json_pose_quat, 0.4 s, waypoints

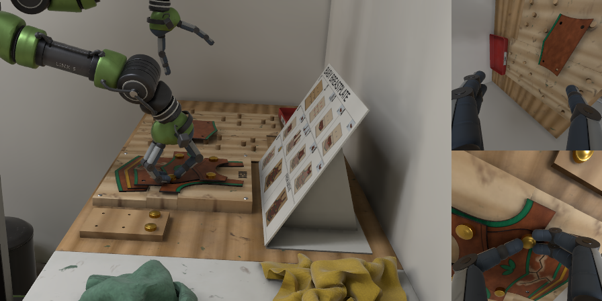R 421 -204 7, 0 0 -100, -91 -42 0, 12, tips 0 -14 126, 12 16 129, -12 15 129. L 442 269 196, 58 8 -81, -80 -11 -59, 126, tips 0 75 145, 12 -74 147, -12 -74 147. Base. Camera 465 -1261 453, 6 94 -33, 100 -5 4
{"right": {"position": [0.421, -0.204, 0.007], "rotation": [0.002, 0.842, -0.539, 0.000], "gripper": 0.012, "thumb": [0.000, -0.014, 0.126], "index": [0.012, 0.016, 0.129], "middle": [-0.012, 0.015, 0.129]}, "left": {"position": [0.442, 0.269, 0.196], "rotation": [0.235, -0.716, 0.625, -0.202], "gripper": 0.126, "thumb": [0.000, 0.075, 0.145], "index": [0.012, -0.074, 0.147], "middle": [-0.012, -0.074, 0.147]}, "base": [0.000, 0.000, 0.000]}

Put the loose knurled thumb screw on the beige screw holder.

{"right": {"rotation": [0.002, 0.983, -0.185, -0.001], "gripper": 0.000, "thumb": [0.000, -0.005, 0.121], "index": [0.012, 0.004, 0.124], "middle": [-0.012, 0.005, 0.124]}}
